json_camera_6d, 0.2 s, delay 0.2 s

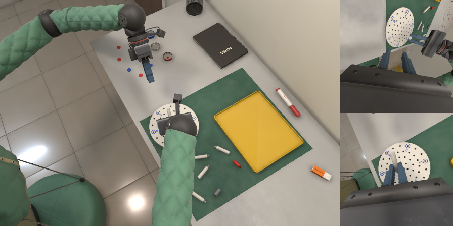R 3 23 947, -14 -13 98, 97 -22 11, 11. L -71 -127 944, 25 88 41, 23 36 -91, 31. Camera 934, -6 -44 -89
{"right": {"position": [0.003, 0.023, 0.947], "rotation": [-0.206, -0.966, -0.153, 0.968, -0.224, 0.110], "gripper": 0.011}, "left": {"position": [-0.071, -0.127, 0.944], "rotation": [0.942, -0.318, 0.112, 0.228, 0.358, -0.906], "gripper": 0.031}}

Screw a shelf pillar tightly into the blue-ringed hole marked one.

{"right": {"position": [-0.047, -0.025, 0.970], "rotation": [-0.261, -0.910, -0.321, 0.947, -0.306, 0.097], "gripper": 0.000}, "left": {"position": [-0.068, -0.094, 0.955], "rotation": [0.948, -0.304, 0.096, 0.186, 0.284, -0.941], "gripper": 0.031}}
